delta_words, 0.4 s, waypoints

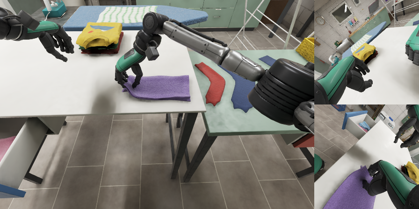R -90 368 402, 7 100 0, -100 7 -5, 9, tips 17 41 120, 20 63 123, 4 67 124, -13 66 122, -27 69 109. L -299 269 448, 11 97 19, -20 21 -96, 22, tips 15 -28 125, 21 -65 125, 4 -66 125, -13 -66 122, -27 -69 109. Base. Head 0 42. Camera 1283, 0 76 65, 100 0 0

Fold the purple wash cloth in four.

R right 4 down 1 tipaway 0 close 1t500499502i500497501m500496500r500496500l500496500 L right 0 open 1t500500500i500500500m500500500r500500500l500500500 B500500500
